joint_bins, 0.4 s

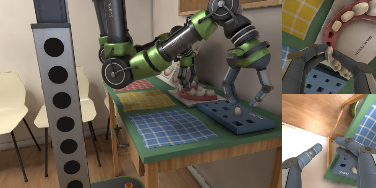R joints 39 -5 131 -16 -88 -159, 348 -475 952, 0 0 -100, -43 90 0, 27, tips 0 -22 145, 12 21 146, -12 22 146. L joints -39 1 108 -35 -88 -124, 445 8 868, 1 1 -100, 93 38 1, 7, tips 0 13 144, 12 -11 146, -12 -11 146. Torso joints 642. Base. Camera -52 -913 1147, 26 92 -30, 96 -28 -4

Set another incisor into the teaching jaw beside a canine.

128 128 128 128 128 128 53 128 128 128 128 128 128 128 128 128 128 127 126 128 130 129 0 128 128 128 128 128 128 128 128 128 128 128 128 128
